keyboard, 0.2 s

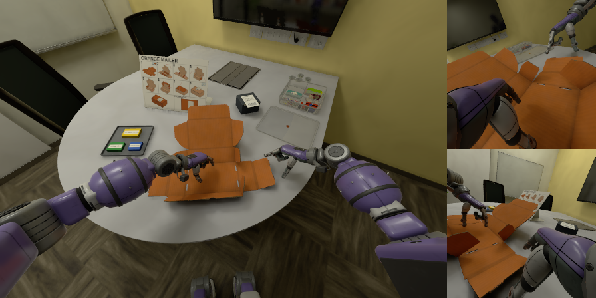R 221 547 343, -45 89 -8, -56 -21 80, 70, tips 15 -12 123, 15 101 125, 6 43 74, -10 40 66. L -75 576 324, 26 96 -6, -55 10 -83, 51, tips 15 -2 124, 15 -92 125, 6 -44 74, -10 -40 66. Base. Head -6 52. Camera 1361, 0 79 62, 100 0 0

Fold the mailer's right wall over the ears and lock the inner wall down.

R> d6 f2 s2 k3 e7 j3 x1 L> d3 f2 s2 k1 q7 l3 x1
